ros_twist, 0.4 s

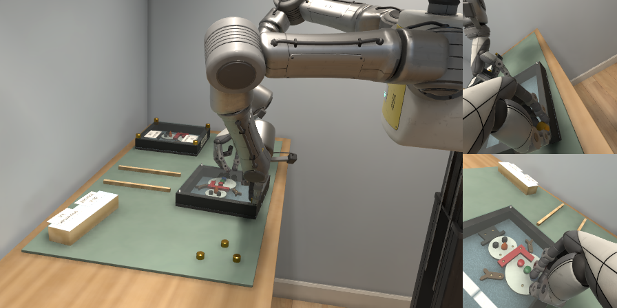R 526 -214 71, -20 16 -97, 96 24 -15, 5, tips 17 40 134, 26 61 136, 7 61 136, -11 44 71. L 429 -16 69, 1 0 -100, -15 99 0, 10, tips 16 -38 134, 26 -63 135, 7 -64 134, -11 -44 63. Base. Camera 353 1172 635, 12 -93 -35, -99 -15 6

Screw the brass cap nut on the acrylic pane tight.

right_twist: {linear: {x: 0.000, y: 0.000, z: 0.000}, angular: {x: 0.00, y: 0.00, z: 0.00}}
right_gripper: {position: 0.017}
right_thumb: {thumb_x: 0.000, thumb_y: 0.000, thumb_z: 0.000}
right_index: {index_x: 0.000, index_y: 0.000, index_z: 0.000}
right_middle: {middle_x: 0.000, middle_y: 0.000, middle_z: 0.000}
right_ring: {ring_x: 0.000, ring_y: 0.000, ring_z: 0.000}
left_twist: {linear: {x: 0.000, y: 0.000, z: -0.001}, angular: {x: 0.01, y: 0.00, z: -2.15}}
left_gripper: {position: 0.000}
left_thumb: {thumb_x: 0.000, thumb_y: 0.000, thumb_z: 0.000}
left_index: {index_x: 0.000, index_y: 0.000, index_z: 0.000}
left_middle: {middle_x: 0.000, middle_y: 0.000, middle_z: 0.000}
left_ring: {ring_x: 0.000, ring_y: -0.004, ring_z: -0.004}
cmd_vel: {linear: {x: 0.000, y: 0.000}, angular: {z: 0.000}}
